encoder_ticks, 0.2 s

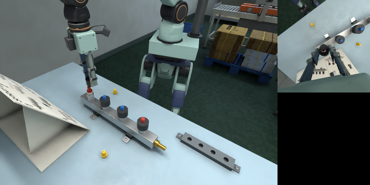R joints 35 34 14 91 -9 56 -164, 515 -224 158, 0 1 -100, 56 83 1, 39. Torso joints 400. Base. Camera 931 101 496, -74 -23 -63, -31 95 3
2447,2435,2205,3082,1951,2689,177,39,400,0,0,2048

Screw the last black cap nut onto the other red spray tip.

2449,2456,2203,3061,1948,2687,172,29,400,0,0,2048
